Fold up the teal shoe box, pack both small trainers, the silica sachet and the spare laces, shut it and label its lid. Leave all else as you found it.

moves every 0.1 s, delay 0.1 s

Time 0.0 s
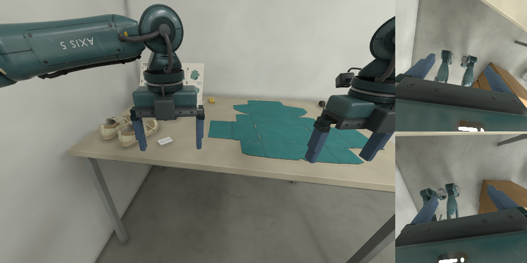C530 R576556318500600499600501506110e620499257 L488554326500600500600500506110e420510297 E497530

hold
E503508
E508524
E513537
E512536
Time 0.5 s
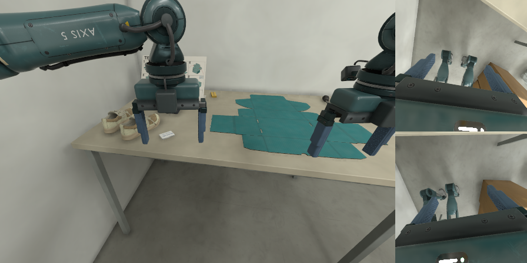C533 R578555317499600499600501504110e620498256 L490553327500600500600500504110e422509298 E498533

hold
hold
hold
hold
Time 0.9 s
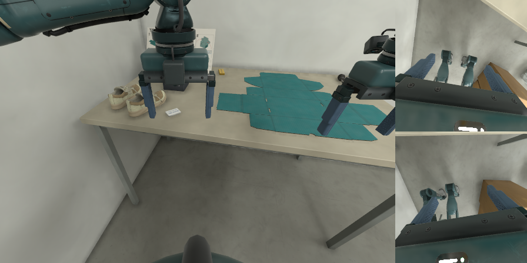C539 R581553316499600499600501500110e621496252 L493551328500600500600500501110e424507302 E500539

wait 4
R501500500
R504499500501501500500
R507498500501503501500
R510497499501504501500e503502492
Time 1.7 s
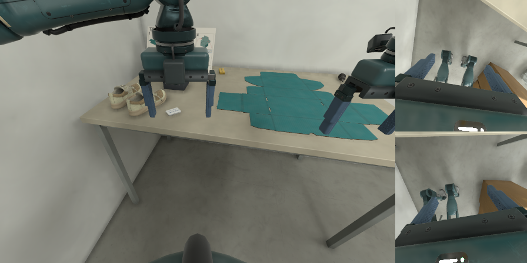C539 R582553315499600500600501499110e622496252 L493551328500600500600500501110e424507302 E500539

R512497499502504501500e504502489
R514496498502505502500e505504487
R516497498502506503500e506506486
R518497498503506503500e507508485
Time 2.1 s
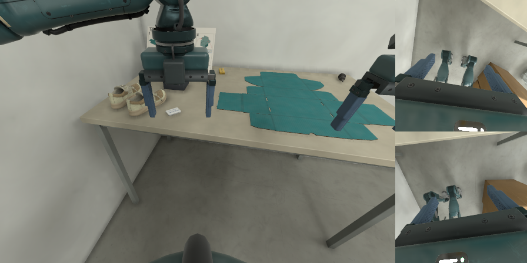C539 R588551315496600503600504492110e623498247 L493551328500600500600500501110e424507302 E500539

R519497497503506503500e508509484
R520498496503507504500e509511484
R521500496503507504500e509514484
R521501496503507505500e509516484
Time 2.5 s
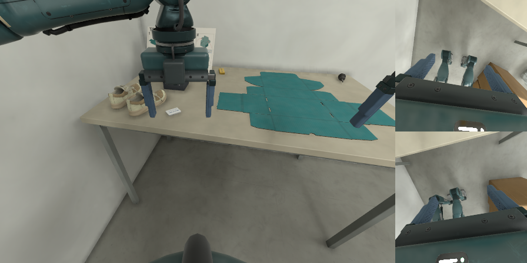C539 R596551314491599508598510483110e627503240 L493551328500600500600500501110e424507302 E500539

R520502496502507506500e509518485
R518504496502507507500e509520486
R516506497503506507500e509522487
R514508498503505507500
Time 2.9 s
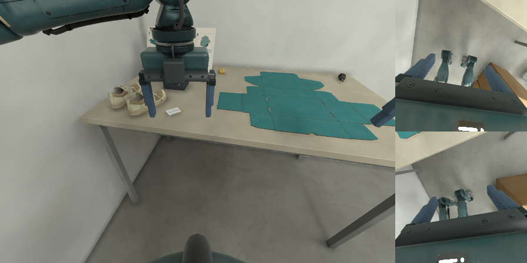C539 R604552312483598513594520473110e631510234 L493551328500600500600500501110e424507302 E500539

R512510499502505508500
R509511501501504508500e508526496
R505512503502502508500e508529500
R502513505502500508500e507529503
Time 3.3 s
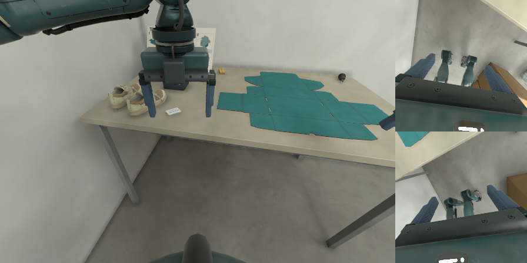C539 R609556312472594518589533468110e635521230 L493551328500600500600500501110e424507302 E500539

R498512507501499507500e505525508
R494512509500499507500e504523513
R491511512501498506500e504523515
R488509514501496505500e503520518
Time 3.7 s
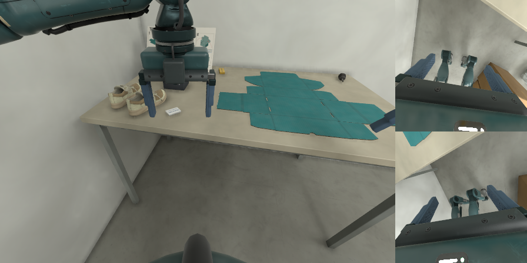C539 R607561316461590519585543470110e637532233 L493550328500600500600500501110e424507302 E500539

R485508515501495504500e501516521
R483506515500494503500e500514522
R482503516501494502500e499512525
R481500516501493500500e497505524 Le500500500
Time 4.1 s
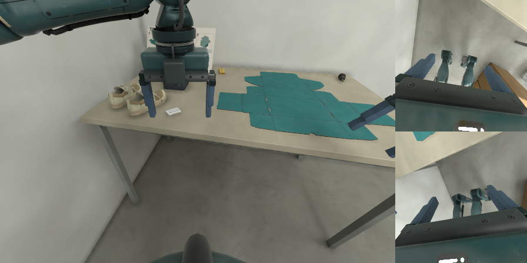C539 R600565322455588516585548478110e638541242 L493551328500600500600500501110e424507302 E500539

R481499516501493498500e496500525
R479495517501492497500e495495527 Le500499499
R481494516501493496500e495491525 Le501499499
R485494512501494494500e494490520
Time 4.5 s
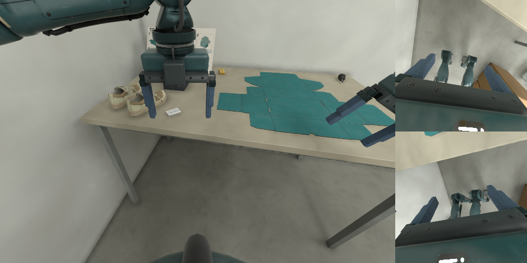C539 R592564329456589512588545487110e636541253 L493551328500600500600500501110e424507302 E500539

R487494510500494493500e493487521
R490494509500495492500e494486516
R494494507500495492500e494483513
R499494503499496491500e494485512
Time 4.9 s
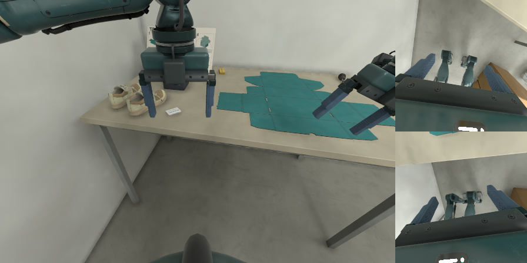C539 R587561333465593510593535495110e634536262 L493551328500600500600500501110e424507302 E500539

R502494501499497490500e494484510
R504495500498497490500e495483506
R506494499498498490500e495483504
R508495498498498491500e495485504
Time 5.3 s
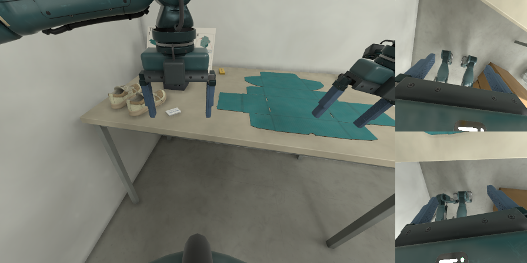C539 R588559334479598506598521500110e631529266 L493551328500600500600500501110e424507302 E500539

R509495497498499491500e496487502
R509495497498500492500e497488500
R509495496498500493500e497489500
R508496497498500494500e497490500
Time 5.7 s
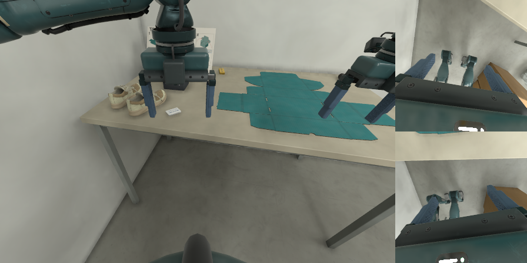C539 R592556333492600503600508500110e629523266 L493551328500600500600500501110e424507302 E500539

R507497497498500495500e497492501
R506497498499500496500e498494500
R504497499499500497500e499496499
R502499499e499497500
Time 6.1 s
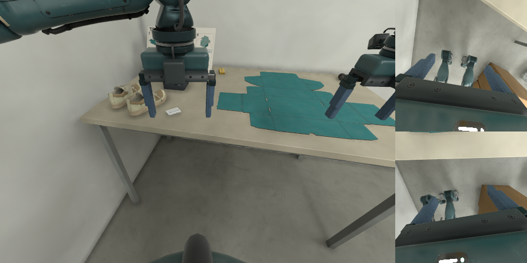C539 R595555332499600500600501500110e628519266 L493551328500600500600500501110e424507302 E500539

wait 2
R500500500
B501499500
B504496499
B508492497
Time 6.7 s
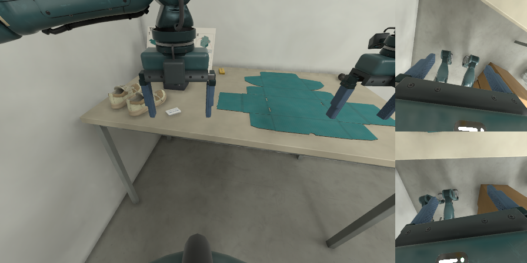C539 R595554331500600500600500500110e628518266 L493551328500600500600500501110e424507302 E500539

B512487496
B516484495
B520481494
B522478493
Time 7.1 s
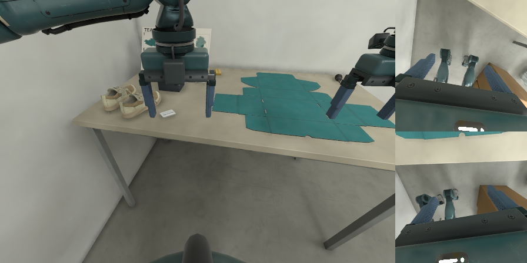C539 R595554331500600500600500500110e628518266 L493551328500600500600500501110e424507302 E500539

B525474493
B527472492
B530469490
B532467490
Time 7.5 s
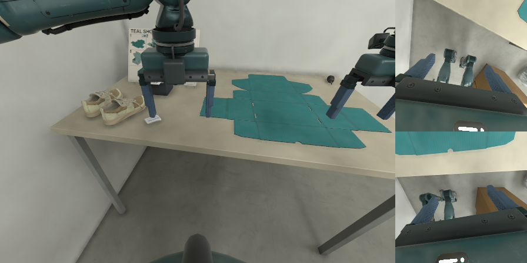C539 R595554331500600500600500500110e628518266 L493551328500600500600500501110e424507302 E500539

R501500500 B534465489
B536464489
B537463488
B538462488
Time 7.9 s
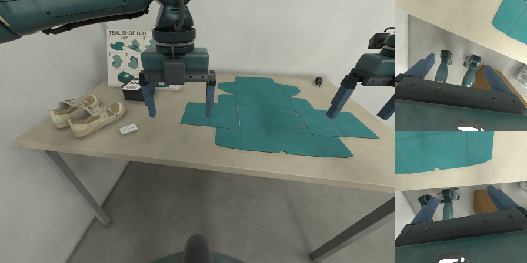C539 R595554331500600500600500500110e628518266 L493551328500600500600500501110e424507302 E500539

B538461488
B538461489
B538461489
B537462488
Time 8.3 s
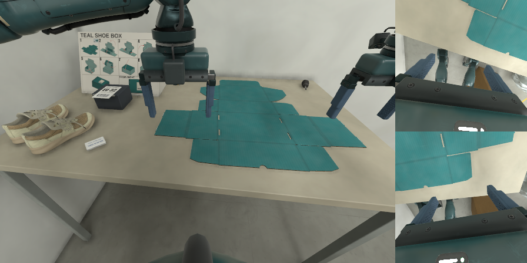C539 R595554331500600500600500500110e628518266 L493551328500600500600500501110e424507302 E500539

B536463488
B535464489
B534466490
B532468490
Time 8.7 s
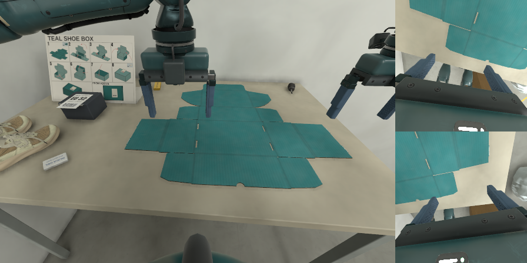C539 R595554331500600500600500500110e628518266 L493551328500600500600500501110e424507302 E500539

B529470491
B526473492
B524476493
B521479493
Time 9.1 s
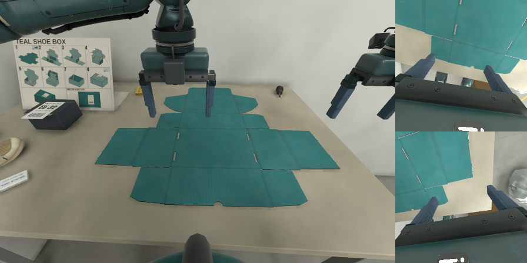C539 R595554331500600500600500500110e628518266 L493551328499600500600501501110e424507302 E500539

B518482494
B514486496
B510489497
B507493498
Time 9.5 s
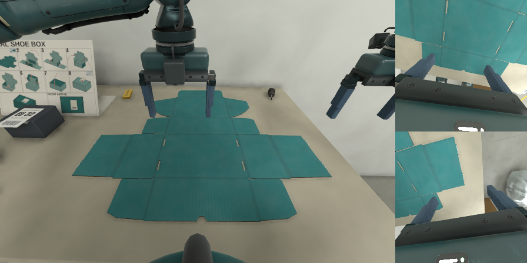C539 R595554331500600500600500500110e628518266 L493551328499600500600501501110e424507302 E500539

hold
hold
hold
hold
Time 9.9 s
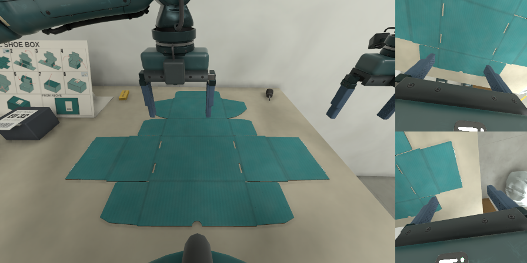C539 R595554331500600500600500500110e628518266 L493551328500600500600500501110e424507302 E500539

hold
hold
R500503501500500500460 L489505501500500500460
R501507502500500500460 L477510504500500500460
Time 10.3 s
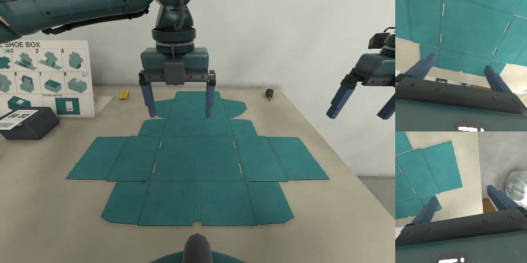C539 R595554331500600500600500500109e628518266 L493551328500600500600500501110e424507302 E500539

R501510503500500500460 L464515506500500500460
R501513504500500500460 L456519507500500500460
R501517504500500500460 L451521508500500500460
R501520505500500500460 L450521508500500500460e462515483
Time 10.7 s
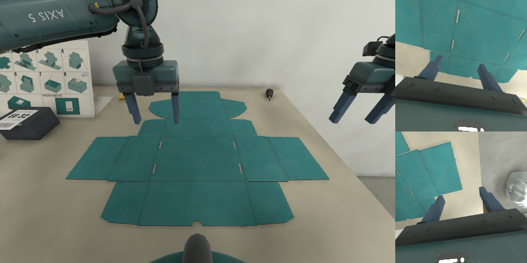C539 R596559333500600500600500500073e629520266 L477558331500600500600500501075e412512299 E500539

R502521506500500500460 L450521508500500500460e464514480
R502522507500500500460 L451521508500500500460
R502523507500500500460 L450522508500500501460
R503523506500500500460 L450521508500500501460
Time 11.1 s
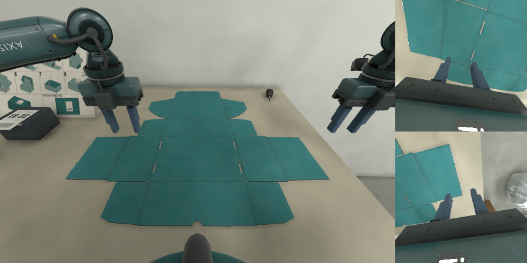C539 R596569335500600499600500500037e629522267 L455567334500600500600500501039e396519291 E500539

R503523506501500500467 L450521508500500500465
R502523506 L451521508
R502522506 L451521508e481511478
R502521506 L451520508
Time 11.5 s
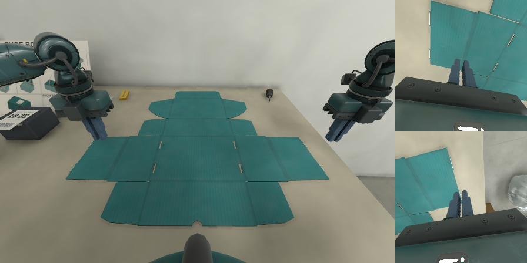C539 R598579338500600500600500500001e629526269 L433577337500600499600500501003e385527282 E500539

R501518506 L450520508
R501514505 L452521508
R501511503e498498503 L461517506
R501508502e499498501 L472512504
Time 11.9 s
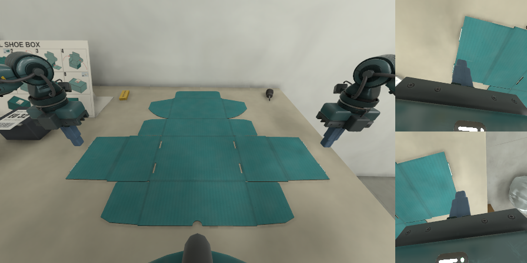C539 R598586340500600500600500500000e629528271 L412586340500600499600500501000e379532274 E500539

L486505503
L496502501
R500500500
L500500500501500500500
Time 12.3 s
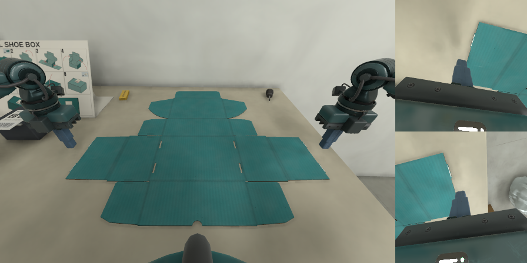C539 R598588340500600500600500500000e628527271 L406588341500600499600500500000e377534272 E500539

hold
hold
R501512500 L500511499
R501523499 L499522497
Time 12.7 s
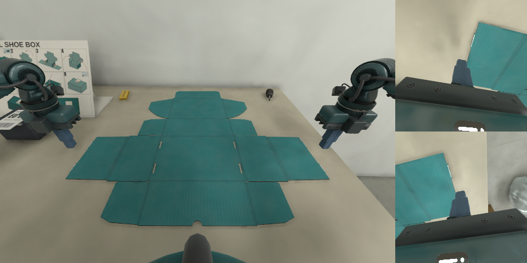C539 R598588341500600501600500500000e628527271 L406588341500600501600500500000e377534271 E500539

R500524499 L500524498
R497517500 L503518499
R492510500 L508510500
R488504500 L511504500
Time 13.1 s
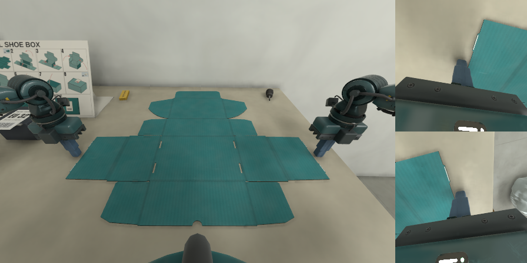C539 R598597340500600500600500501000e628530272 L407597340500600500600500500000e377536271 E500539

R492500500 L509500500
R497500500500500500500
hold
hold
